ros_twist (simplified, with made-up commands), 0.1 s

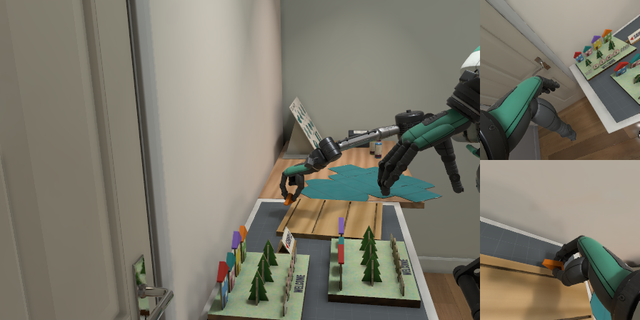R 644 -280 88, 16 -7 -98, 91 -38 18, 9, tips 15 34 124, 24 58 125, 7 57 125, -10 41 57, -21 41 52. L 348 431 360, -1 0 -100, -100 -1 1, 96, tips 15 12 123, 21 -106 124, 4 -106 125, -13 -107 122, -28 -104 102. Base. Camera 485 1252 621, 20 -95 -25, -98 -20 -4

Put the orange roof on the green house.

right_twist: {linear: {x: -0.135, y: 0.191, z: 0.054}, angular: {x: 0.01, y: 0.02, z: 0.30}}
right_gripper: {position: 0.000}
right_thumb: {thumb_x: 0.000, thumb_y: 0.000, thumb_z: 0.000}
right_index: {index_x: 0.000, index_y: 0.000, index_z: 0.000}
right_middle: {middle_x: 0.000, middle_y: 0.000, middle_z: 0.000}
right_ring: {ring_x: 0.000, ring_y: 0.000, ring_z: 0.000}
right_little: {little_x: 0.000, little_y: 0.000, little_z: 0.000}
left_twist: {linear: {x: 0.000, y: 0.000, z: 0.000}, angular: {x: 0.00, y: 0.00, z: 0.00}}
left_gripper: {position: 0.096}
left_thumb: {thumb_x: 0.000, thumb_y: 0.000, thumb_z: 0.000}
left_index: {index_x: 0.000, index_y: 0.000, index_z: 0.000}
left_middle: {middle_x: 0.000, middle_y: 0.000, middle_z: 0.000}
left_ring: {ring_x: 0.000, ring_y: 0.000, ring_z: 0.000}
left_little: {little_x: 0.000, little_y: 0.000, little_z: 0.000}
cmd_vel: {linear: {x: 0.000, y: 0.000}, angular: {z: 0.00}}
